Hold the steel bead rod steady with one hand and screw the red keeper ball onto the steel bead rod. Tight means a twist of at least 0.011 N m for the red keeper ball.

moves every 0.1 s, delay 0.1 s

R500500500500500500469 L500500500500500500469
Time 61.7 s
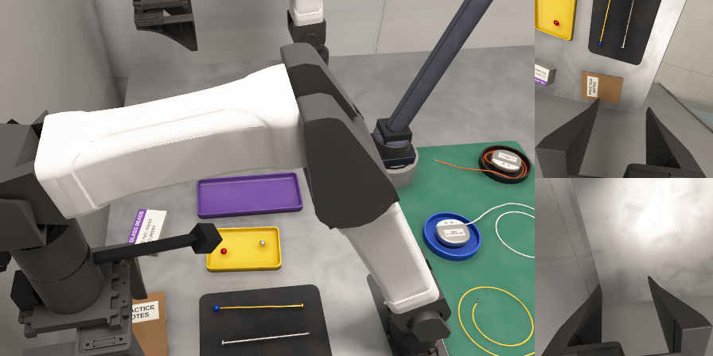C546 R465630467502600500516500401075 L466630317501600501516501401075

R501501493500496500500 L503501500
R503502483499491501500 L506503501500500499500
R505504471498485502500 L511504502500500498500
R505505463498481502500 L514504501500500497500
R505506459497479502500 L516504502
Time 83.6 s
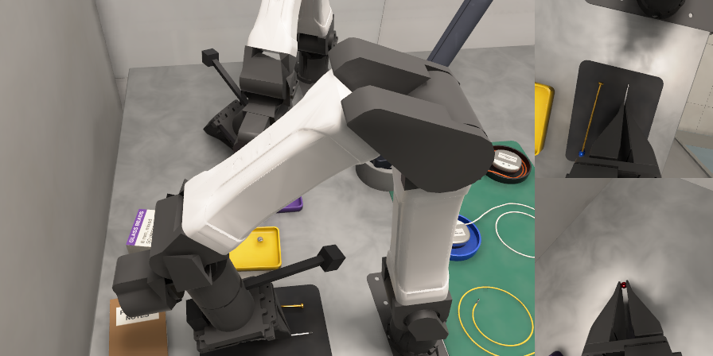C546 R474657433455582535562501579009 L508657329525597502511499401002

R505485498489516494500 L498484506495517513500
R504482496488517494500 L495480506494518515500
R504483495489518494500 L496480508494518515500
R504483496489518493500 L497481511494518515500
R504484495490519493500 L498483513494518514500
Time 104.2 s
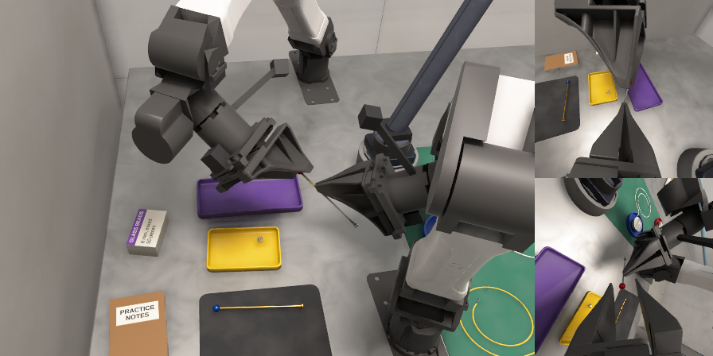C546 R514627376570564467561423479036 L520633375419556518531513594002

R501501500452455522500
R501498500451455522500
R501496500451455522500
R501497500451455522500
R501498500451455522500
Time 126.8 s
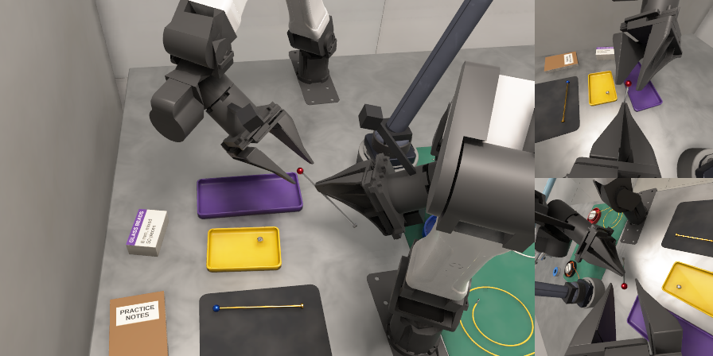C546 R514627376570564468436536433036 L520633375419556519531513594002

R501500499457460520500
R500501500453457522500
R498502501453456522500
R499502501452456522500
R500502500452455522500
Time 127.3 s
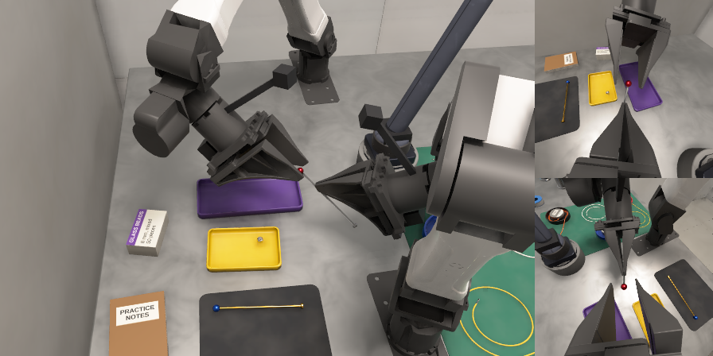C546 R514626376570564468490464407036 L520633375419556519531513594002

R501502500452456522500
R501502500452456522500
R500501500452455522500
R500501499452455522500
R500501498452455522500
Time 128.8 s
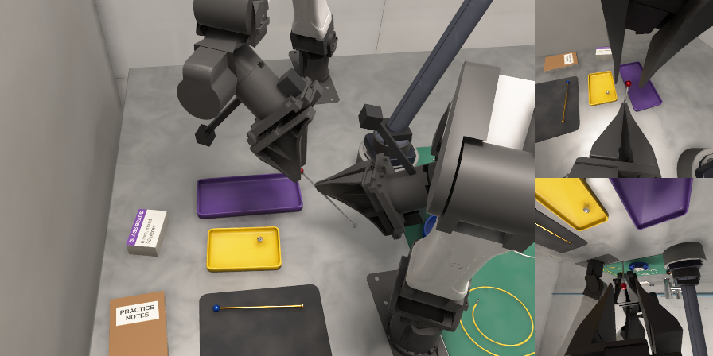C546 R514627376570564468521525595036 L520633375419556519531513594002

R502498499493494503500
hold
R502498500499499500473
R502499499
hold
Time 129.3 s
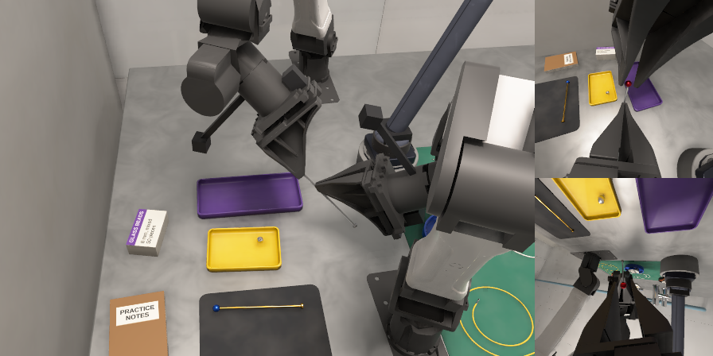C546 R514627376570564468511534593009 L520633375419556519531513594002

R501499499499500500497
R501498499502502499500
R500499499515515493500
R500499499531529486500
R500499499543539480500
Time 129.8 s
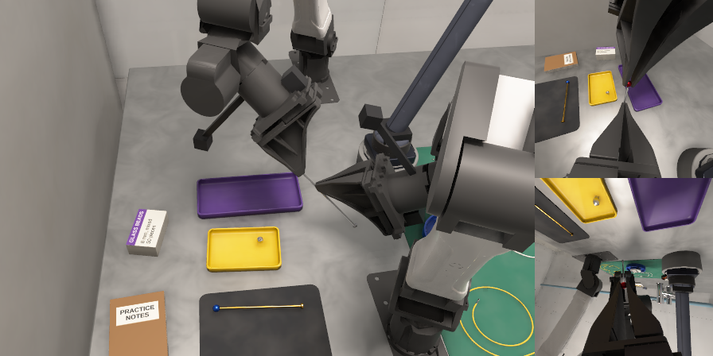C546 R514627376570564468521524595009 L520633375419556519531513594002

R500499499547543478500
R502499499548544478500
R503500499549545478500
R503500499549545477500
R503499499549545477500
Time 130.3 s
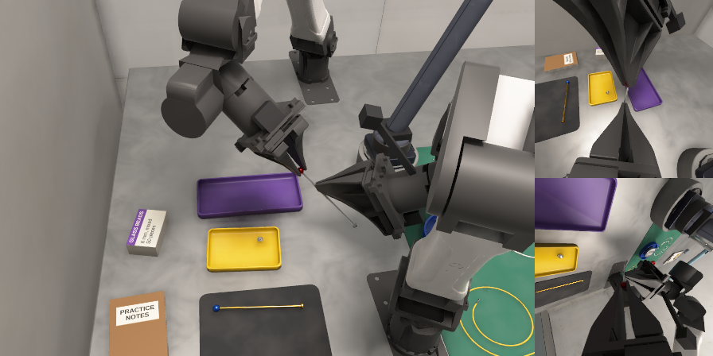C546 R514627376569565468571446545009 L520633375419556519531513594002

R503499499549544476500
R503499499549545476500
R503499499549545476500
R503499499549545476500
R503499499549545476500
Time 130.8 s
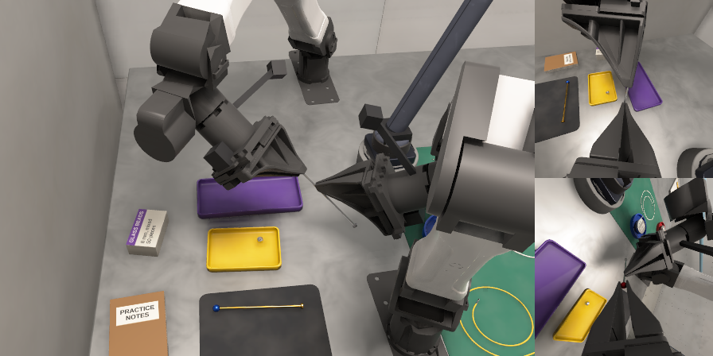C546 R514627376569565467552424460009 L520633375419556519531513594002

R503500499549544476500
R503500499549544477500
R503500499548544477500
R502500499548544477500
R502500499548544477500
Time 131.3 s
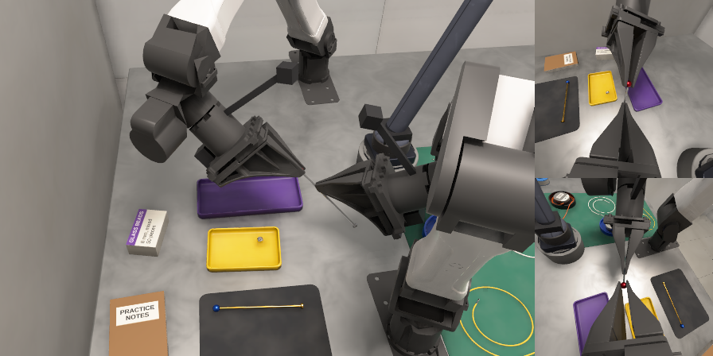C546 R514627376570564468475480405009 L520633375419556519531513594002

R502500499549544477500
R502500499546542479500
R502500500532530485500
hold
hold
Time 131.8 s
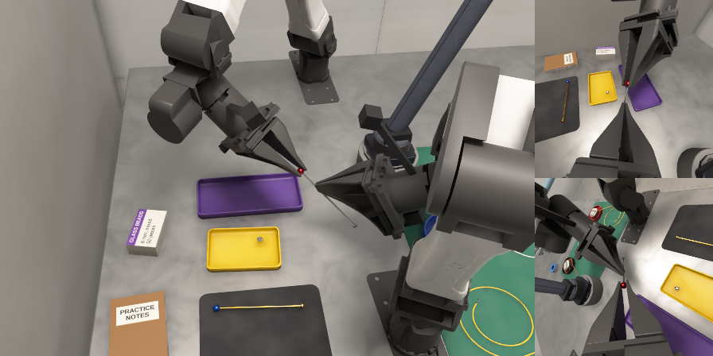C546 R514627376570564468434540437009 L520633375419556519531513594002

R502500500501501500500
hold
hold
R502500500500499500527
hold
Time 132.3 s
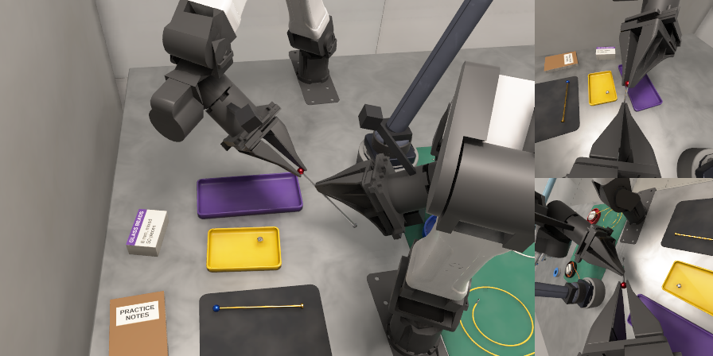C546 R514627376570564468433542438009 L520633375419556519531513594002

hold
hold
R502500499497497502500
R502500499484485508500
R502499499468471515500
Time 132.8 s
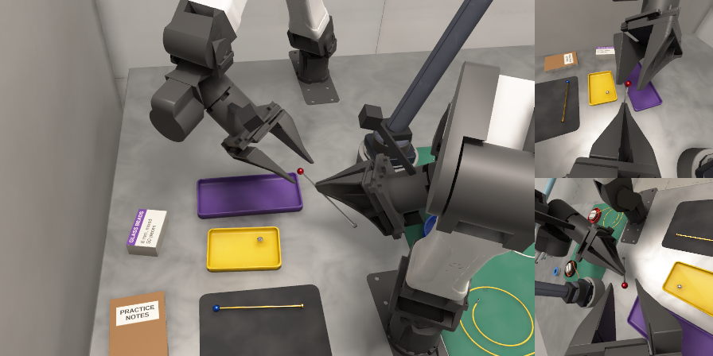C546 R514627376570564468436536432036 L520633375419556519531513594002

R502500499457461520500
R502501500453457522500
R500502500452456522500
R500502500452456522500
R500501499452455523500
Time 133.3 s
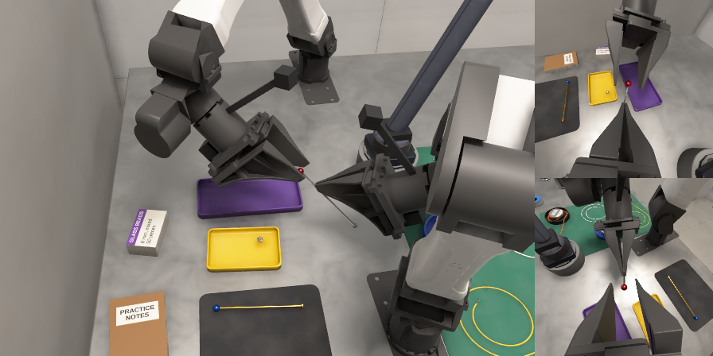C546 R515627376570564467489464407036 L520633375419556519531513594002

R500501500452455523500
R501500500452455522500
R501501500452455522500
R500501499452456522500
R500501498452456522500
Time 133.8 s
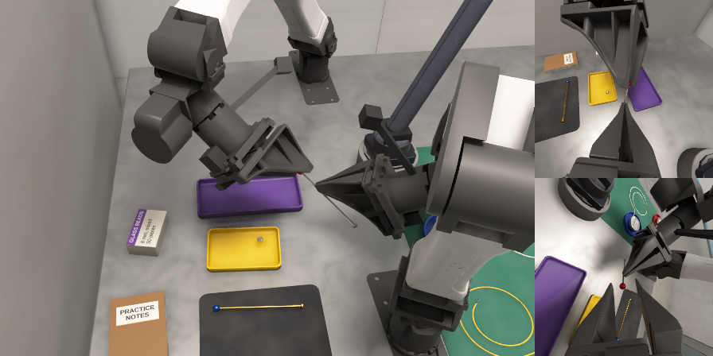C546 R515626376570564467556423469036 L520633375419556519531513594002

R500501499452455522500
R500499499451455522500
R500496499450455522500
R500495501450455522500
R501497501451456522500
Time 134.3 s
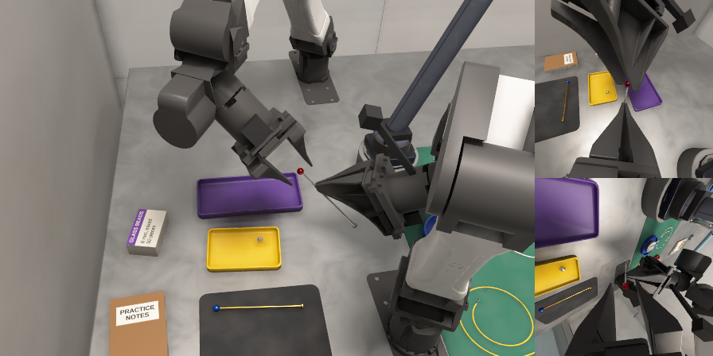C546 R514627376570564468567458562036 L520633375419556519531513594002

R501498500451455522500
R502499500451455522500
R502499499454458521500
R502499500467471515500
R503498500482484508500
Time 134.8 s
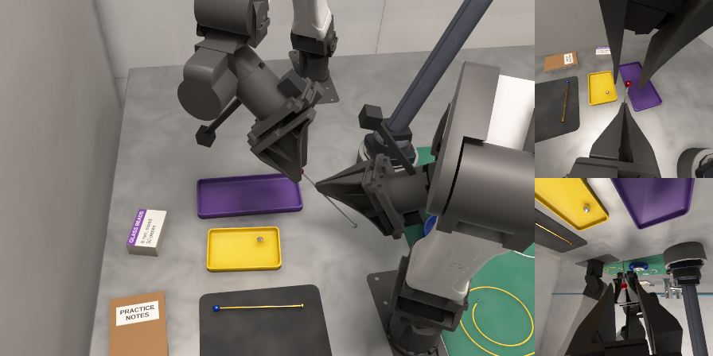C546 R514627376570564468521524595036 L520633375419556519531513594002

hold
hold
R501498500499499500473
hold
hold
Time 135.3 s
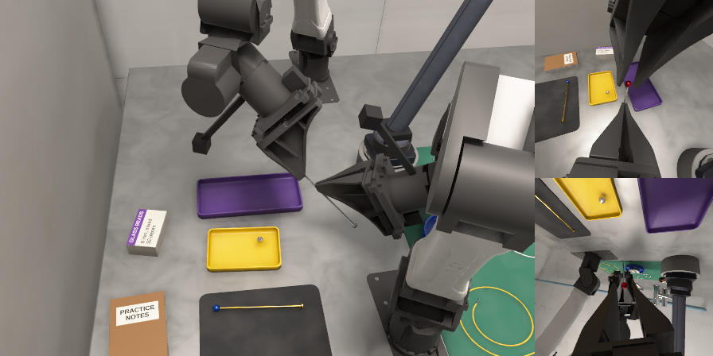C546 R514627376570564468512534593013 L520633375419556519531513594002

R502498500499500500497
R501498500
hold
R501499500502502499500
R501498500516514493500
R500498500531529486500
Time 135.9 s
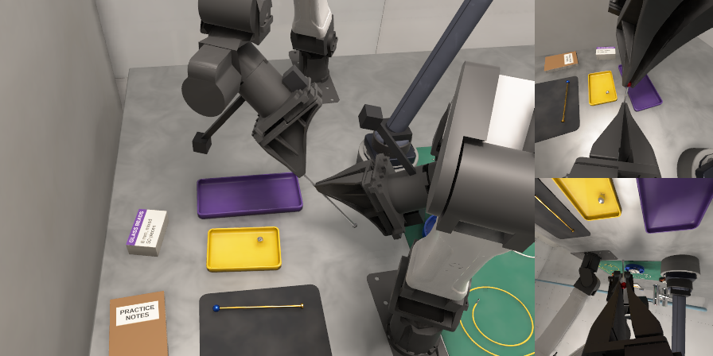C546 R515627376570564468516529594009 L520633375419556519531513594002

R500499500543540480500
R500500500547544478500
R501500499549544478500
R501500499549544477500
R502499499548544477500
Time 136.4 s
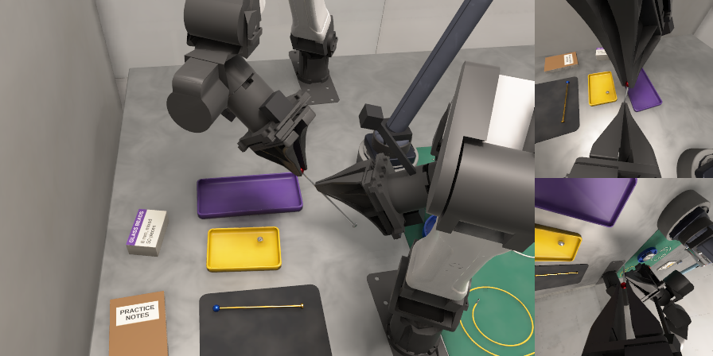C546 R514627376569564468564464568009 L520633375419556519531513594002

R502499499548544477500
R502499499548544477500
R502500499549544477500
R502499499548544477500
R502499499549544477500
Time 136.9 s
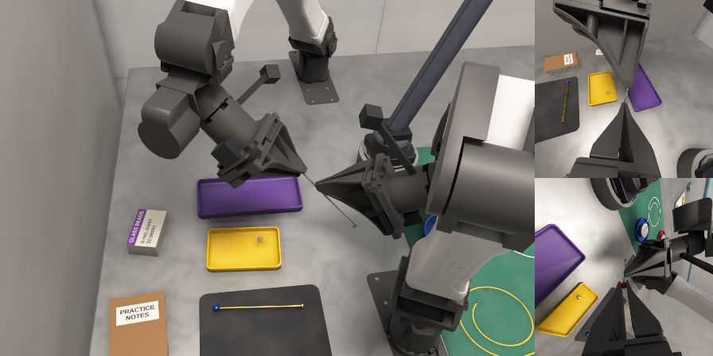C546 R514627376569564467556424469009 L520633375419555519531513594002

R503501499549544476500
R503501499549544476500
R503501499549544477500
R502500500549544477500
R502500500549544478500
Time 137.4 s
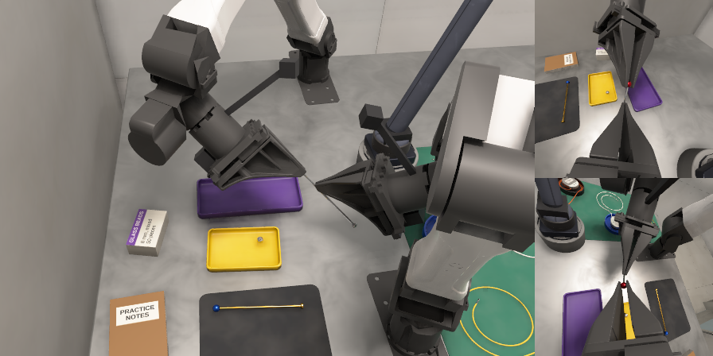C546 R514627376570564468496458409009 L520633375419556519531513594002

R502499500548544478500
R502499500548544478500
R502499500546542479500
R501499500532529485500
R501499500517516492500
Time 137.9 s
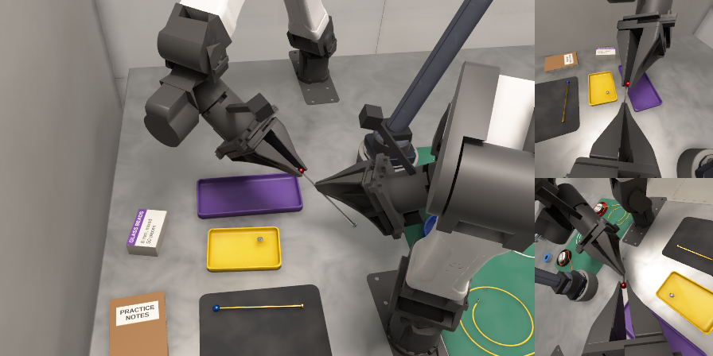C546 R514627376570564468436537433009 L520633375419556519531513594002

hold
hold
R501499500500500501527
hold
hold
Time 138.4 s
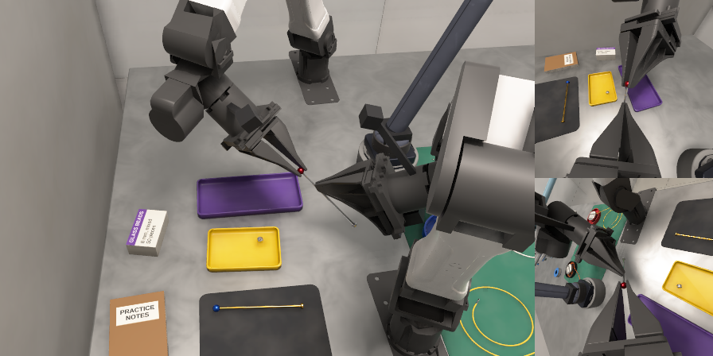C546 R514627376570564468433542438020 L520633375419556519531513594002

hold
R501499500497497502500
R502499500483485508500
R502499499468470515500
R502500499457460520500
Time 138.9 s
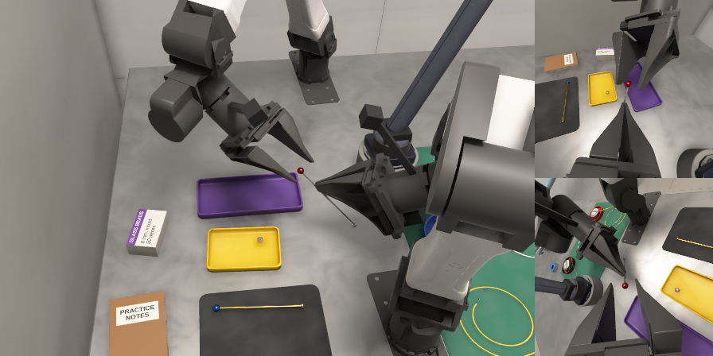C546 R514626376570564467441525423036 L520633375419556519531513594002

R501502499453456522500
R500502500452456522500
R500502500452456522500
R500502500452455522500
R500501500451455523500
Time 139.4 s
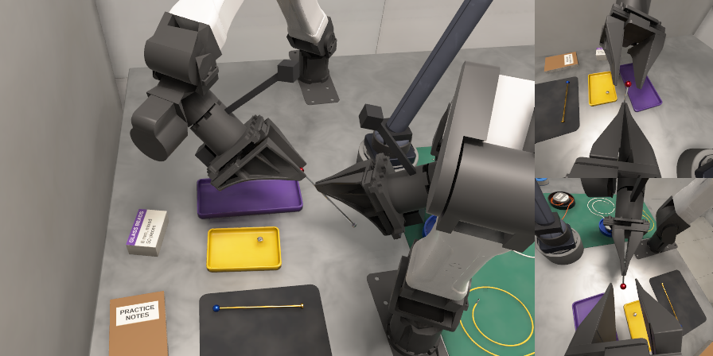C546 R514626376570564468497458410036 L520633375419556519531513594002

R501501500451455522500
R501501500451455522500
R501501499452455522500
R500501499452456522500
R500501499452456522500
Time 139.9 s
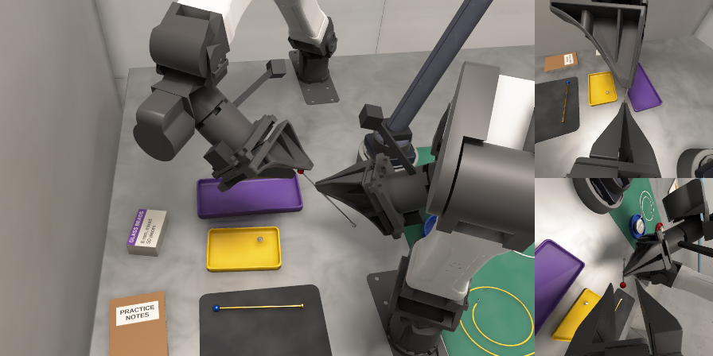C546 R515626376570564468561423479036 L520633375419556519531513594002

R500499499451455522500
R501497499451455522500
R501497500451456522500
R502498501451456522500
R502498501451456522500
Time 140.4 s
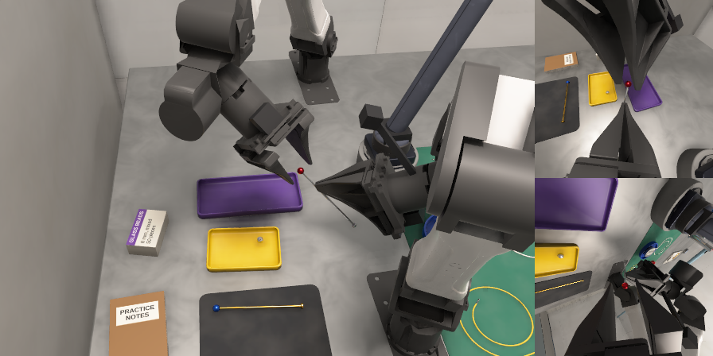C546 R514627376570564468560472575036 L520633375419556519531513594002

R502498500451456522500
R501498499454457521500
R502498499467470515500
R503498499482484508500
hold
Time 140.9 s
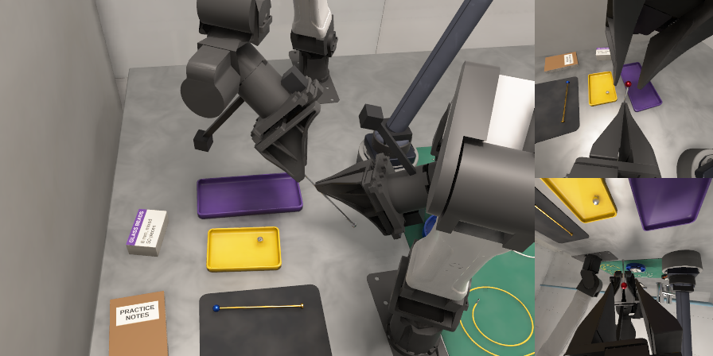C546 R514627376570564468515531594036 L520633375419556519531513594002

R502499500498498501500
hold
R500498500499500500473
hold
hold
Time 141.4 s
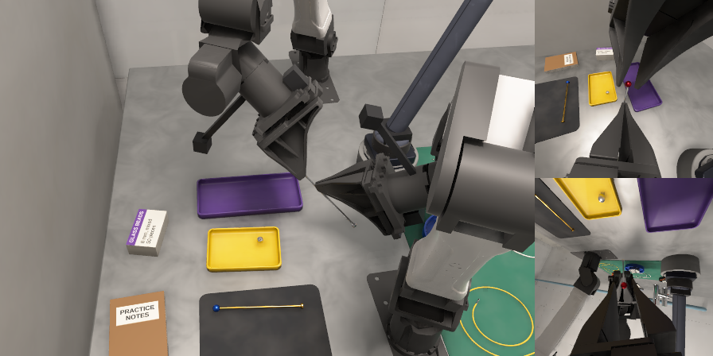C546 R514627376570564468512534593009 L520633375419556519531513594002

hold
R501498500499500500497
hold
R500499500502502499500
R500499500516514493500
R500499500531529486500
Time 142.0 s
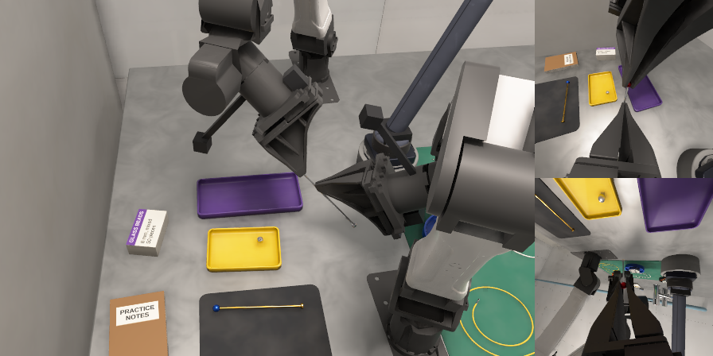C546 R515627376570564468512533593009 L520633375419556519531513594002

R500499500543539481500
R500498500547543478500
R500499499549544478500
R502499499549544478500
R502499500548544478500
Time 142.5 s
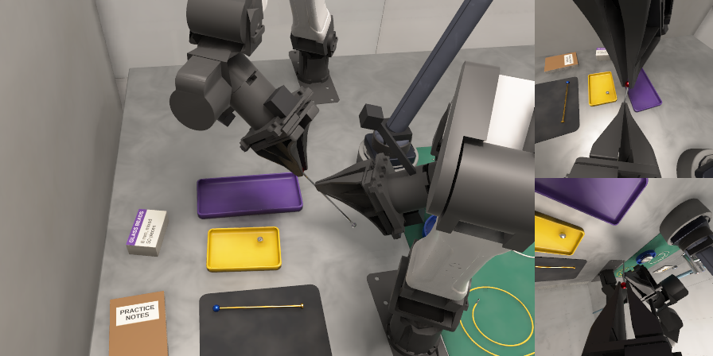C546 R514627376570564468560472575009 L520633375419555519531513594002

R502499500548545477500
R502499499549545477500
R502499499549545476500
R502499499548544477500
R502499499548544477500
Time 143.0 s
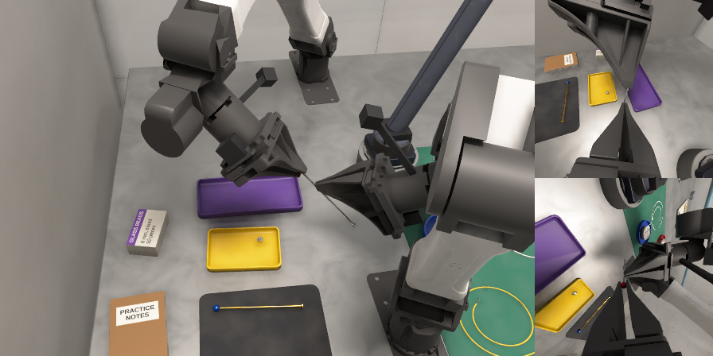C546 R514627376569565468564425487009 L520633375419555519531513594002

R502499500549545476500
R503500499549545476500
R503500500549544477500
R502500500548544477500
R502500500548544477500
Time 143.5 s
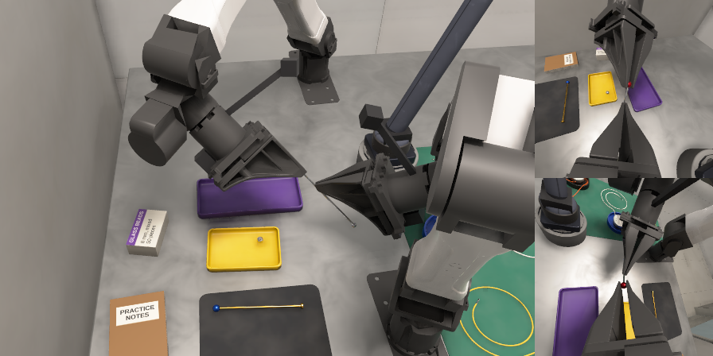C546 R514627376570564468504452412009 L520633375419555519531513594002

R502500500548544478500
R502499500548544478500
R502499500546542479500
R501499500532529485500
R501499500516515492500
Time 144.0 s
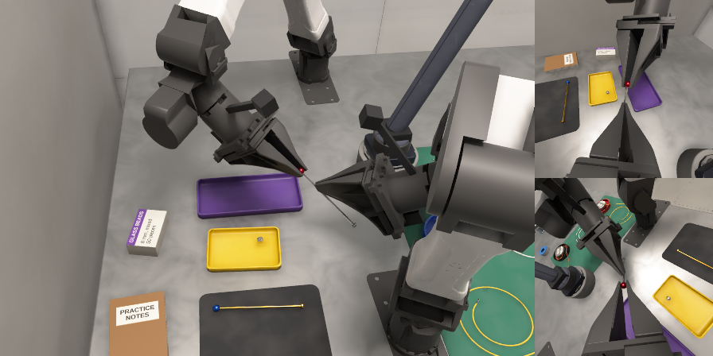C546 R514627376570564468440527425009 L520633375419556519531513594002

hold
hold
R502499500500500500527
hold
hold
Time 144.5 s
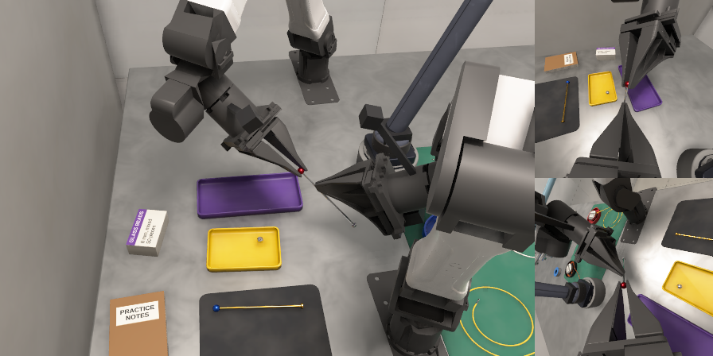C546 R514627376570564468434542438015 L520633375419556519531513594002

hold
R501498500497498502500
R501498500483485508500
R502498500468471515500
R502499498456460520500
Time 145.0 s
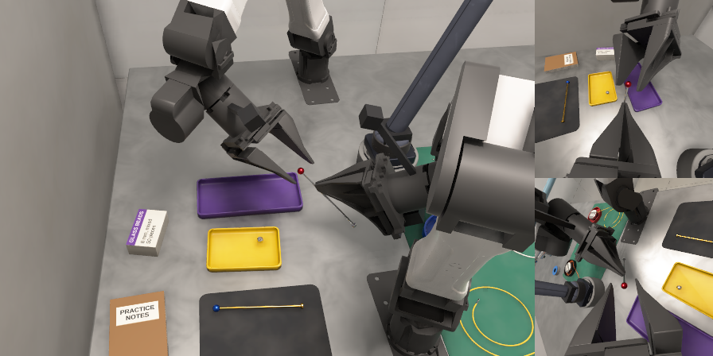C546 R514626376570564468438532428036 L520633375419556519531513594002

R501501499453457522500
R499503500452456522500
R500502501452456522500
R500502500452456522500
R501501500452455522500
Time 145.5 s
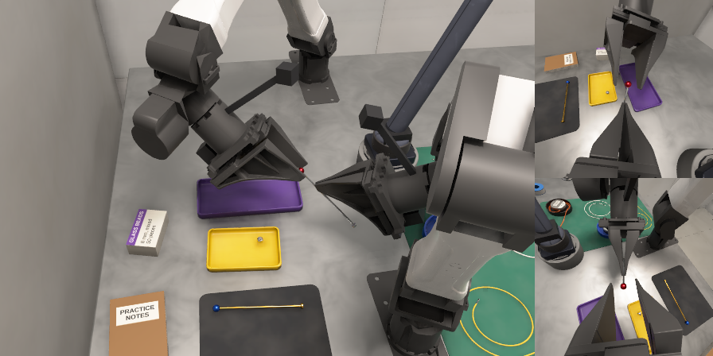C546 R515626376570564467490464407036 L520633375419556519531513594002

R501501500452455522500
R501501500452455522500
R501502499452455522500
R501502499452455522500
R501502499452456522500
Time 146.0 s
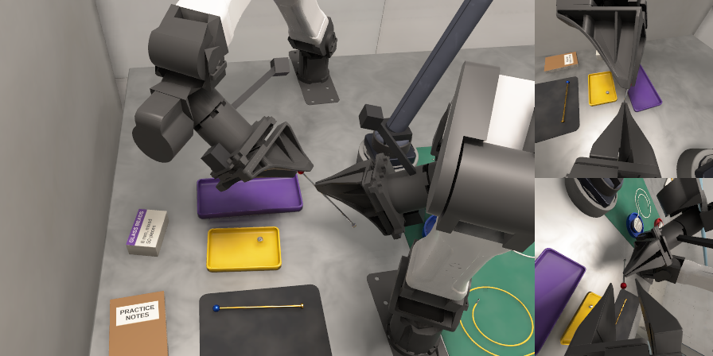C546 R515626376570564468557423470036 L520633375419556519531513594002

R500500499451456522500
R500497499451456522500
R500496499451455522500
R501497499451455522500
R501498500451455522500
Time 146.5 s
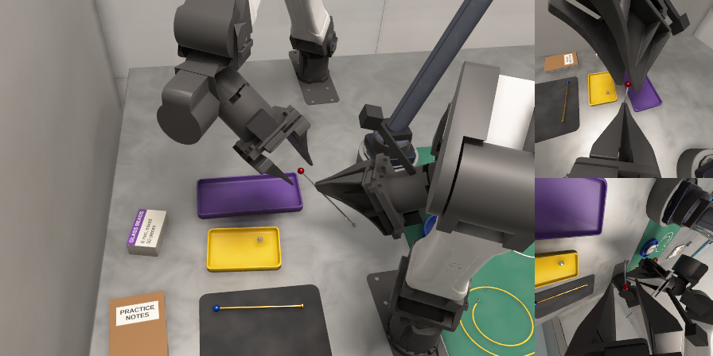C546 R514627376570564468564465569036 L520633375419556519531513594002

R501499500451455522500
R502498500453458521500
R503498500467470515500
R504498500482484508500
hold
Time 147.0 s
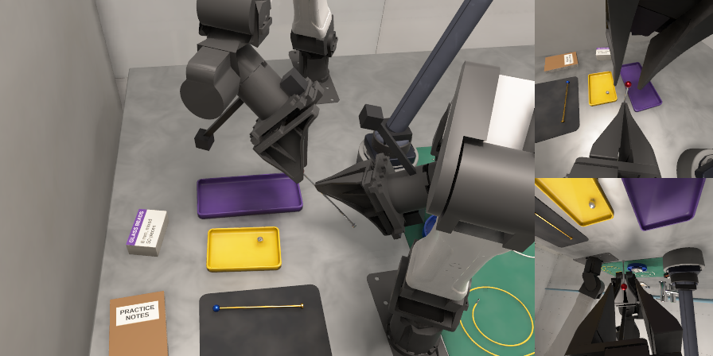C546 R515627376570564468515531594036 L520633375419556519531513594002

hold
R501498500499499500473
hold
R502498500
R502498500500500500497
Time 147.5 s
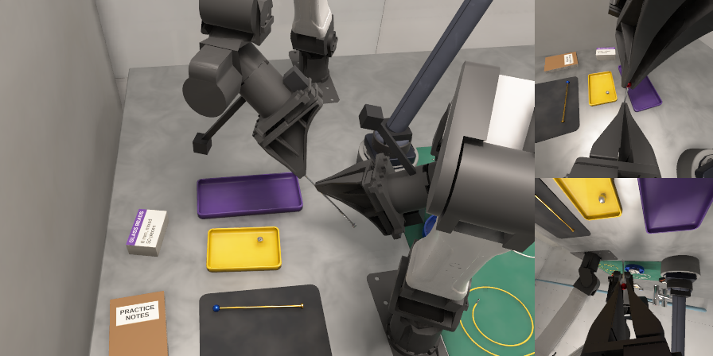C546 R514627376570564468512534593009 L520633375419556519531513594002

hold
hold
R500498500502502499500
R500498500516515493500
R500498500531529485500
R500498500542539480500
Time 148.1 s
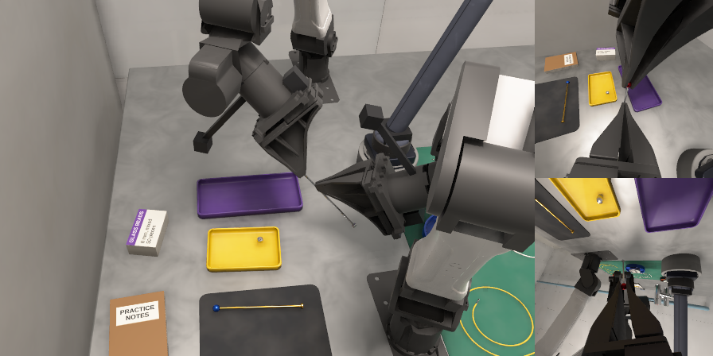C546 R515627376570564468517529594009 L520633375419555519531513594002

R501498500547543479500
R501498500548544478500
R501498500549544477500
R501498499549545477500
R501498499548544477500
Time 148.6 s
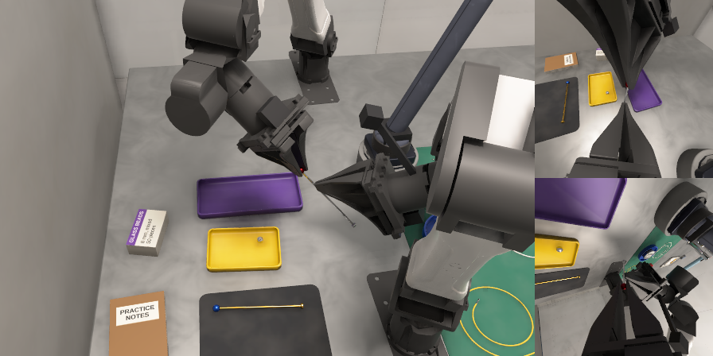C546 R514627376570564468569451553009 L520633375419555519531513594002

R501498499549545477500
R501499499548544477500
R501499498549545477500
R501500498549545477500
R501500499548545477500
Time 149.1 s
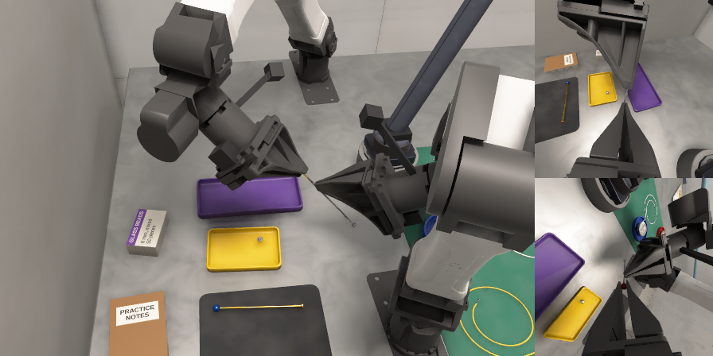C546 R514627376569564468556424468009 L520633375419555519531513594002

R501501499549545477500
R501501500548544477500
R501501500548544477500
R501500500548544478500
R501500500549544478500
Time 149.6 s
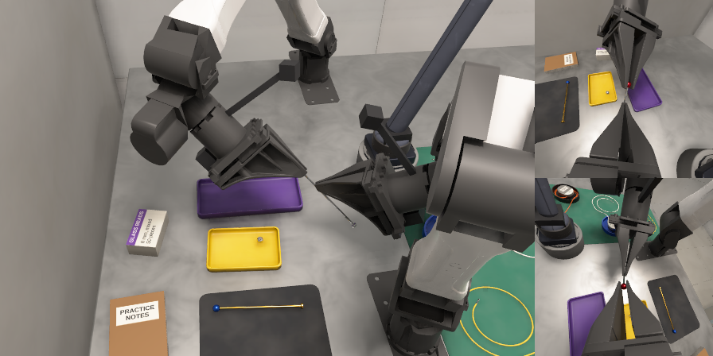C546 R514627376570563467489465407009 L520633375419555519531513594002

R502500501549544478500
R502500501547542479500
R500500501533530485500
hold
hold
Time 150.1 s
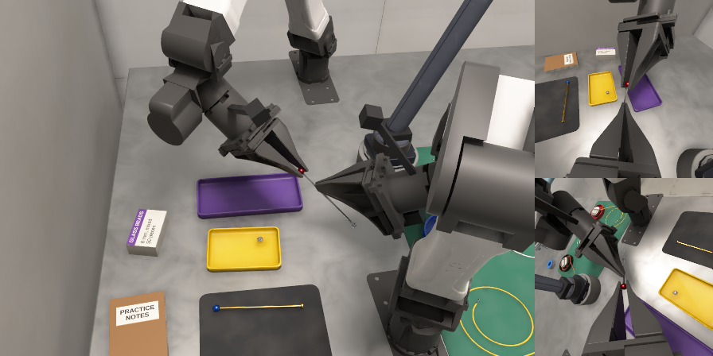C546 R514627375570564468435539435009 L520633375419556519531513594002

hold
R501499502501500500527
hold
R502499501
hold
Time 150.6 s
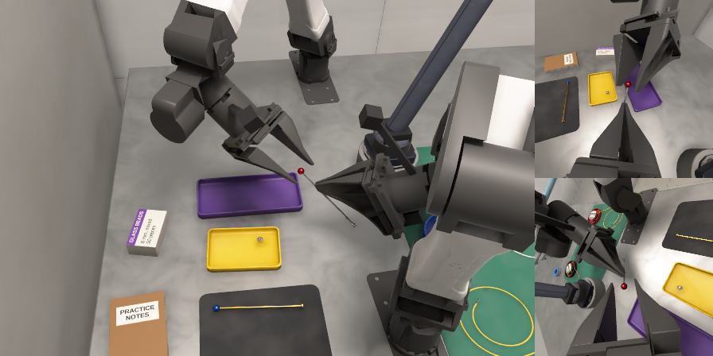C546 R514627376570563468434542437036 L520633375419556519531513594002

R500499501491493505500
R500499501476479512500
R502499500462465518500
R501500499455458521500
R499502499453457522500
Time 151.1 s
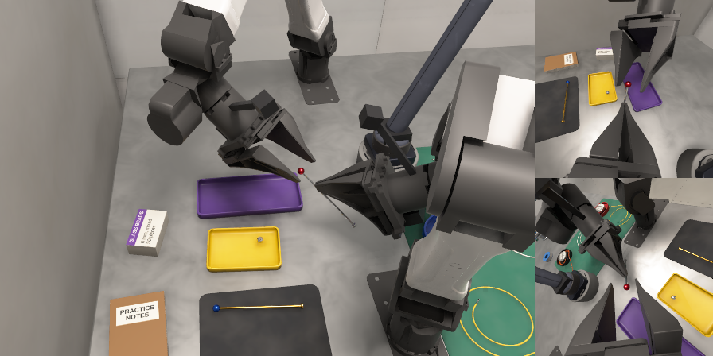C546 R515626376570564468451511414036 L520633375419556519531513594002

R498502500453457522500
R499502500453456522500
R501502500453456522500
R501501500453456522500
R501501500453456522500
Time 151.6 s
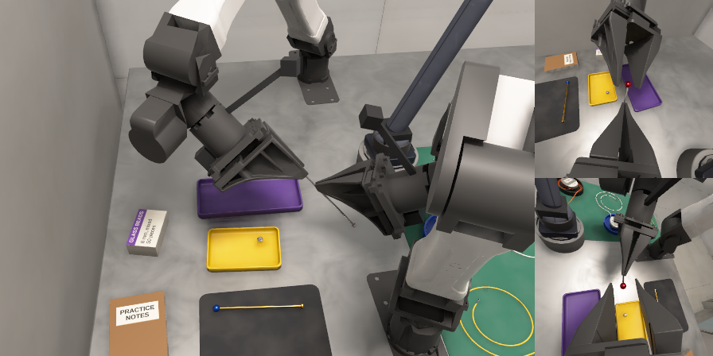C546 R515626376570564468518440422036 L520633375419556519531513594002

R500501499452456522500
R500501499452456522500
R500502500453456522500
R500501500453456522500
R500498499451455522500
